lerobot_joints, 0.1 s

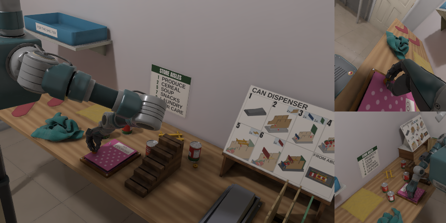R joints 68 40 -118 111 72 -23 -24, 325 -2 52, -1 1 -100, -10 100 1, 6, tips 13 38 122, 24 58 124, 6 61 125, -10 41 61, -21 39 55. Torso joints 828. Base. Camera -227 -974 861, 63 62 -47, 73 -68 10
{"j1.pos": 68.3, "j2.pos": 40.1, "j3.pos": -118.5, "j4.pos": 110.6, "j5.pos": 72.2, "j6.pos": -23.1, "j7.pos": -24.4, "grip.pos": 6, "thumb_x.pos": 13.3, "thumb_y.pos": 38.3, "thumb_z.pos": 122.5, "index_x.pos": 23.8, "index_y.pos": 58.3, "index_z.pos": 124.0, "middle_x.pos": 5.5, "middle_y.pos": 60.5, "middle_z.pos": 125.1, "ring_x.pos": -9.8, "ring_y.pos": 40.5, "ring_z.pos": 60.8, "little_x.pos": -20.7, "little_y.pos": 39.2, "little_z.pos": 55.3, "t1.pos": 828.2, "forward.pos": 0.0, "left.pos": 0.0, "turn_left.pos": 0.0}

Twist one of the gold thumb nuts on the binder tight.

{"j1.pos": 61.6, "j2.pos": 43.1, "j3.pos": -111.7, "j4.pos": 112.8, "j5.pos": 56.2, "j6.pos": -26.6, "j7.pos": -6.8, "grip.pos": 0, "thumb_x.pos": 17.3, "thumb_y.pos": 55.3, "thumb_z.pos": 114.5, "index_x.pos": 21.8, "index_y.pos": 51.3, "index_z.pos": 121.0, "middle_x.pos": 5.4, "middle_y.pos": 49.4, "middle_z.pos": 120.1, "ring_x.pos": -9.8, "ring_y.pos": 41.5, "ring_z.pos": 58.8, "little_x.pos": -20.7, "little_y.pos": 40.2, "little_z.pos": 53.3, "t1.pos": 828.0, "forward.pos": 0.0, "left.pos": 0.0, "turn_left.pos": 0.0}
